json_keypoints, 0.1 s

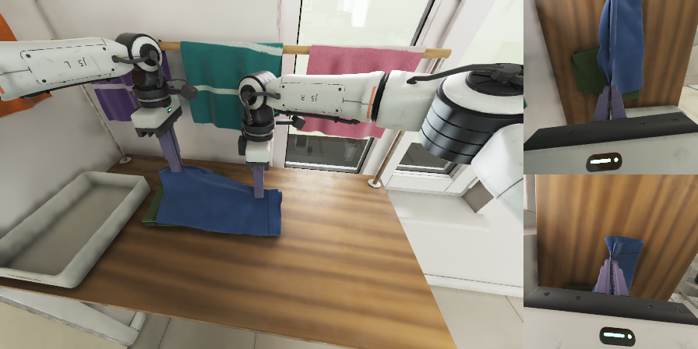R 518 8 78, -7 1 -100, -100 3 7, 5. L 562 228 132, -6 0 -100, -100 4 6, 5. Base. Head 0 42. Camera 154 0 468, 74 0 -67, 0 -100 0
{"right": {"points": [526.1, 6.7, 198.0, 530.3, 7.5, 77.4, 505.4, 8.3, 79.1]}, "left": {"points": [568.7, 227.1, 251.4, 549.5, 228.0, 132.3, 574.6, 227.1, 130.9]}, "base": [0.0, 0.0, 0.000], "head": [0.000, 0.734]}

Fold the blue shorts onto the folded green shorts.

{"right": {"points": [535.0, 4.9, 188.9, 537.8, 5.7, 68.5, 517.8, 6.4, 69.7]}, "left": {"points": [579.5, 225.1, 237.6, 562.0, 226.1, 118.2, 588.8, 225.1, 117.3]}, "base": [-0.1, 0.0, 0.000], "head": [-0.002, 0.733]}
